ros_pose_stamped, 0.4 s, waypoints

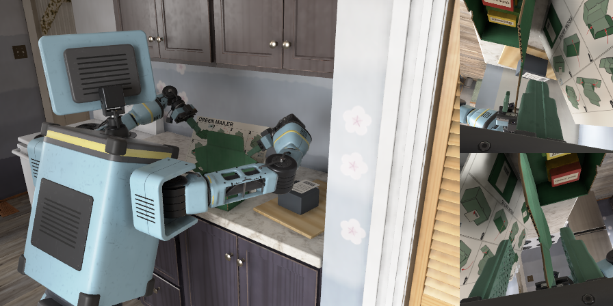R 624 -150 217, 0 79 -61, -100 2 3, 50. L 648 162 254, -1 -75 -66, 100 -2 1, 0. Base. Camera -639 -954 765, 76 55 -35, 58 -81 -3
right_pose: {position: {x: 0.6238, y: -0.1504, z: 0.2175}, orientation: {x: -0.625, y: 0.644, z: 0.318, w: 0.305}}
right_gripper: {position: 0.0502}
left_pose: {position: {x: 0.6475, y: 0.1619, z: 0.2543}, orientation: {x: 0.651, y: 0.635, z: -0.294, w: 0.293}}
left_gripper: {position: 0.0000}
base: {forward: 0.0000, left: 0.0000, turn_left: 0.000}

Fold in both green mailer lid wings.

right_pose: {position: {x: 0.6224, y: -0.1223, z: 0.1978}, orientation: {x: -0.625, y: 0.644, z: 0.318, w: 0.305}}
right_gripper: {position: 0.0402}
left_pose: {position: {x: 0.6557, y: 0.0787, z: 0.2529}, orientation: {x: 0.651, y: 0.635, z: -0.294, w: 0.293}}
left_gripper: {position: 0.0004}
base: {forward: -0.0001, left: 0.0003, turn_left: 0.001}
